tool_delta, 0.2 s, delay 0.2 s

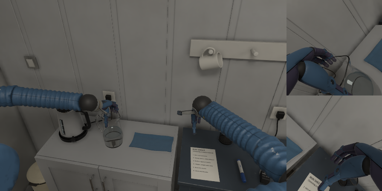R 245 761 861, 0 100 1, 20 -1 98, 70, tips 15 -1 143, 23 84 143, 6 84 142, -11 85 137. L -211 758 947, 7 98 16, -39 17 -90, 96, tips 14 10 144, 23 -100 142, 6 -102 142, -11 -101 138. Camera 949, -2 54 84, 100 3 0

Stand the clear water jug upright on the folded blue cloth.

R500501500500500500501t500499500i500500500m500500500r500499500 L501496491500500500487t501470504i498522500m500514499r501505500
